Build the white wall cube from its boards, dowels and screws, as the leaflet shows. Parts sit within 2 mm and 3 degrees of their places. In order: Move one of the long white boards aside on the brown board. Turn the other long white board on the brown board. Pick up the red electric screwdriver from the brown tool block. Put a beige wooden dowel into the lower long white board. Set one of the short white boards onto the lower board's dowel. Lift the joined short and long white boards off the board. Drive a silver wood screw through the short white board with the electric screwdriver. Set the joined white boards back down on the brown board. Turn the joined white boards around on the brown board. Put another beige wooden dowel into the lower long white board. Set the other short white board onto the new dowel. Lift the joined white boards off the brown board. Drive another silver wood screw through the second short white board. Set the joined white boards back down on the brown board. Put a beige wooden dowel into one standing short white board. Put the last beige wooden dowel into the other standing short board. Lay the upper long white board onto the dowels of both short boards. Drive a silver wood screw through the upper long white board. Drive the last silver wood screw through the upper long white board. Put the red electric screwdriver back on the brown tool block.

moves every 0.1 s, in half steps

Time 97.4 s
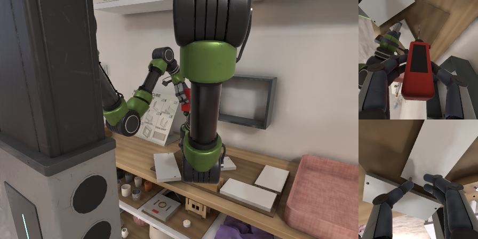C518 R512618481499600501567501426019t500482644i512519647m488518647e517573382 L510558510539591485535501594035t500526645i512474646m488473646e448567451

R501526494
Rt500496503
R503522492t500495503
R503522492496500497500t500494503
hold
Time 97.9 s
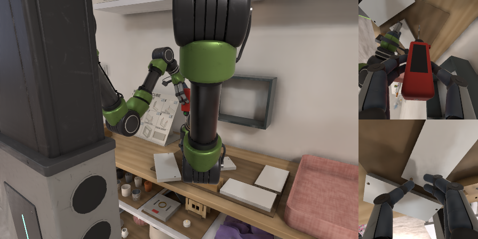C518 R512619481499600502567502426018t500483644i512519647m488518647e517573382 L510558510539591485535501594035t500526645i512474646m488473646e448567451

Rt500493503
hold
R501516492t500493504
R501506492t500493504
R502490490t500492503
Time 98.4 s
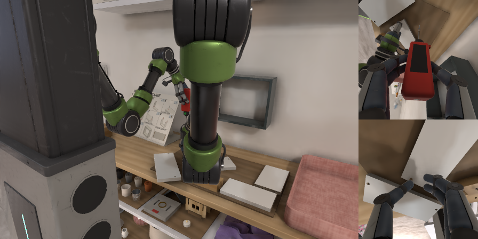C518 R512618481499600502567502426020t500482646i512519647m488518647e517574381 L511558510539591485535501594035t500526645i512474646m488473646e448567451

R501470492
R499456496
R498450498t500501499
R499462496t500504498
R499478496t500505498
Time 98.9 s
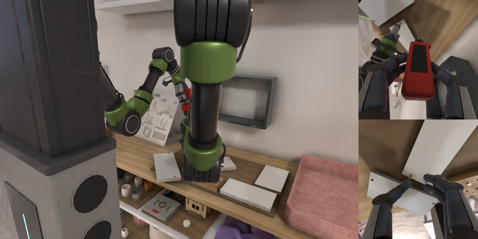C518 R513612480500600500567500426024t500477647i512519647m488518647e517573382 L511558511539591485535501594035t500526645i512474646m488473646e448567451

hold
hold
hold
R500498498
R501498496500498500500t500496500i500503500m500504500
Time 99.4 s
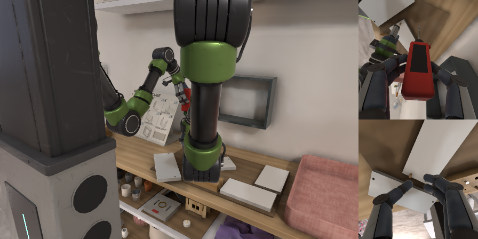C518 R512611480500600500567500426022t500480646i512519647m488518647e517573383 L511558511539591485535501594035t500526645i512474646m488473646e448567451

R504494489500490500500t500488500i500512500m500513500
R508492477500478500500t500480500i500520500m500520500
R516486456500460500500t500475500i500525500m500525500
R525484439500442500500t500473500i500527500m500527500
R532480424500426500500t500473499i500528499m500528499
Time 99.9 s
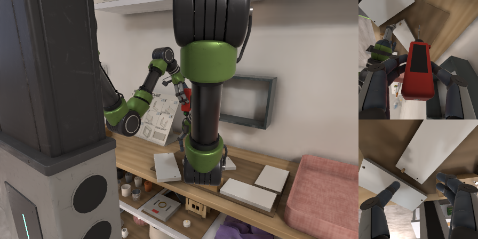C518 R515609473500600500582500443084t500448646i512549648m488549648e518574381 L511558511539591485535501594035t500526645i512474646m488473646e448567451

R539478420502418498500t500479499i500522499m500523499
R543478416509418497500m500514499
R548480413519424493500
R555482410535432488500t500498500i500502500
R559484407548440482500
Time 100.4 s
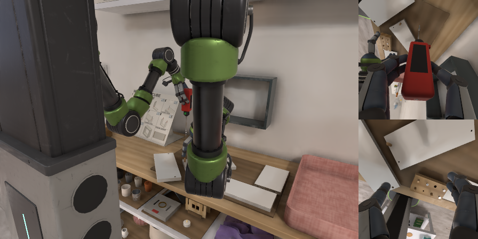C518 R525605457502599514600499492118t500432645i512567647m488567647e519576371 L511558511539591485535501594035t500526645i512474646m488473646e448567451

R561486409554446473500
R558490417551448462500
R553492430545446453500 Li500531486m500529489
R549496444536442446500
R545498455525440441500
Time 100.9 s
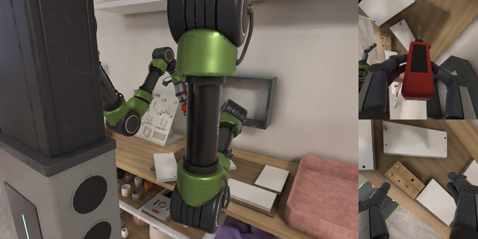C518 R536603444515586548592470525119t500431645i512567647m488567647e512578348 L511558510539591485535501594035t500526645i512474646m488473646e448567451

R539500462517438440500
R536500468509438439500
R532500471503436440500
R529500475496436440500
R528500479490434441500
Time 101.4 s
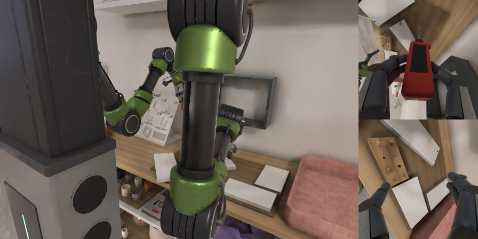C518 R544603438524575562554437556119t500431645i512567647m488567647e508577339 L511558510538591485535501594035t500526645i512474646m488473646e448567451

R528500481484434442500
R530500481480434444500
R529500483475434447500
R529502483470434450500
R531502483466434453500
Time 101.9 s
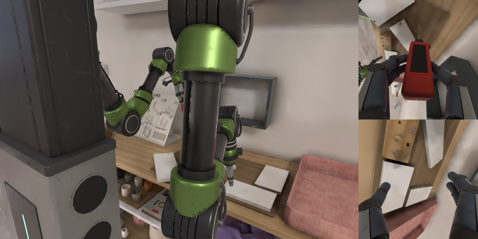C518 R550604435523575561498437578119t500431645i512567647m488567647e508577337 L511558511538591485535501594035t500526645i512474646m488473646e448567451

R533502484461436456500
R539502485454436459500
R546502484449438465500
R554506483444440470500
R564506483439444477500
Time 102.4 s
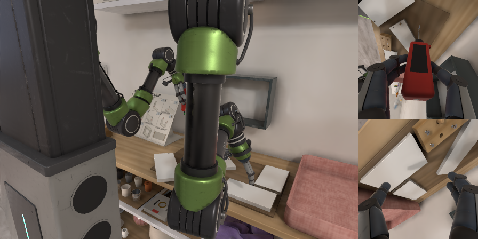C518 R559605432520587544450470581119t500431645i512567647m488567647e511578343 L511558511538591485535501594035t500526645i512474646m488473646e448567451

R576512483435446490500
R588514483433450502500
R600518485437452513500
R602520488444454520500
R587518491458460519500
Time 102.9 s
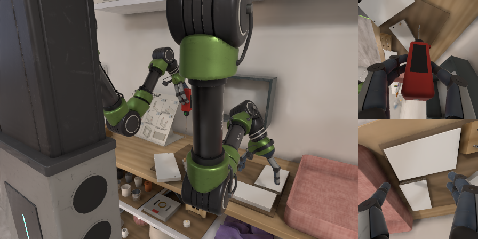C518 R577609429506599509424498565119t500431645i512567647m488567647e519578361 L511558511538591485535501594035t500526645i512474646m488473646e448567451

R565512491471468515500
R538506495
R517502495493490503500
hold
hold
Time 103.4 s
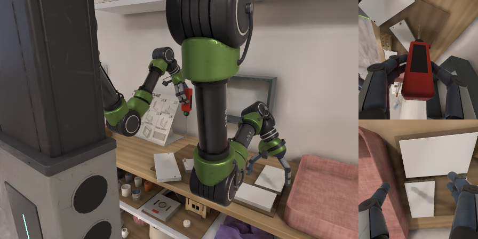C518 R583610428500600500417500555119t500431645i512567647m488567647e524576367 L511558510538591485535501594035t500526645i512474646m488473646e448567451

hold
R496504501509500496500t500505500i500496500m500496500
R494508501518500489500i500495500m500495500 L498496498
R491518504535500476500t500505500m500495500
R487526506549500466500t500504500i500496500m500495500
R484532507560500458500t500505501m500497501
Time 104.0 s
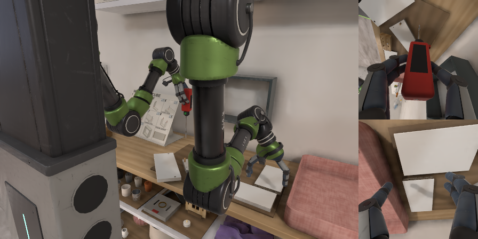C518 R583613429510598514417501556107t500438645i512562647m488561647e518578359 L511558511538591485535501594035t500526645i512474646m488473646e448567451

R484532507564500459500t500514502i500490502m500490502
R484526507555500465500t500503500i500498500m500498500
R489518506543500473500t500509500i500493500m500493500
R493510503t500493499i500503499m500504499
R496506501514500492500m500504499
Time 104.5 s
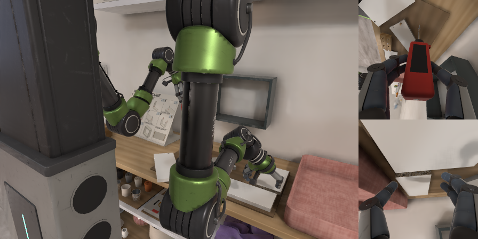C518 R581617431531584545417500556091t500447646i512555647m488555647e507577340 L511558510538591485535501594035t500526645i512474646m488473646e448567451

Rt500493499
R498500498502500498500
R498500498
hold
hold
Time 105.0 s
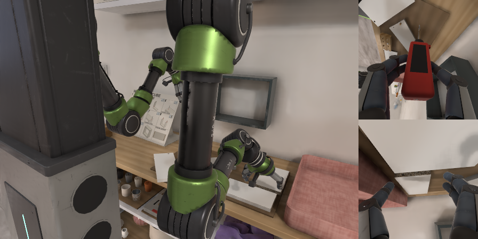C518 R581618431532582547417500556102t500440645i512559647m488559647e507577339 L511558510538591485535501594035t500526645i512474646m488473646e448567451

R502482502498500502500t500499500i500501500m500501500
R507462507495500503500
R515424517491500506500
R524394527486500510500
R534370539477500514500
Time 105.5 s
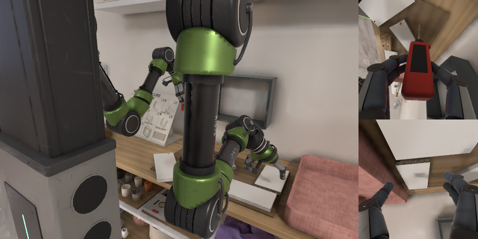C518 R583606434529586543417500556103t500439645i512559647m488560647e510578345 L511558510538591485535501594035t500526645i512474646m488473646e448567451

R542364550472500519500
R553388564463500526500
R562426574456498529500
R567488579454498530500
R564546574456498531500
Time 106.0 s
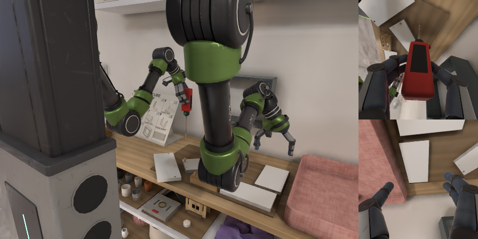C518 R595592447513598518417500555104t500439645i512559647m488560647e529574377 L511558511538591485535501594035t500526645i512474646m488473646e448567451

R556592563463500526500
R544612551470500519500
R529602534479500513500
R517580521488500508500
R508548510
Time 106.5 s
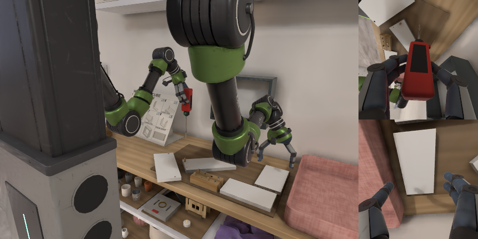C518 R602610456500600500417500555104t500439645i512559647m488560647e540565393 L511558510538591485535501594035t500526645i512474646m488473646e448567451

hold
R500508500500500500500
hold
hold
hold
R498506498
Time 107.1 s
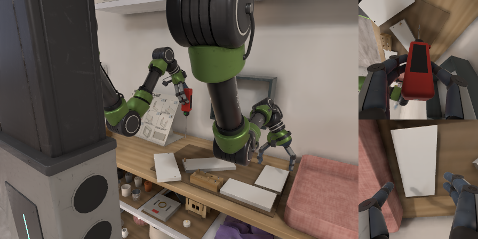C518 R602613456500600500417500555104t500439645i512559647m488560647e541564394 L511558510538591485535501594035t500526645i512474646m488473646e448567451

R498518498
R499534496
R499546496
R499550496
R498550498
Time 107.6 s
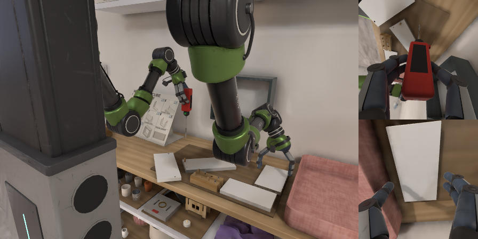C518 R602619456500600500417500555104t500439645i512559647m488560647e540565393 L511558510538591485535501594035t500526645i512474646m488473646e448567451

R498542498
R498536498
R498526498
R498518498
R498510498
